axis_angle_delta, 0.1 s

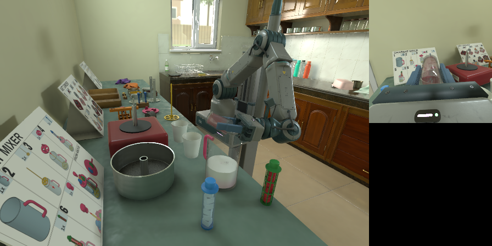R 416 420 223, 90 -40 15, -41 -91 0, 48. Base. Camera 769 861 447, -43 -82 -38, -89 46 1

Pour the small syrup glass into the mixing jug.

position: 0.7 -0.3 -0.3; rotation: 0.41 0.91 0.00 8.2; gripper: 4.2
base: 0.0 0.0 0.0
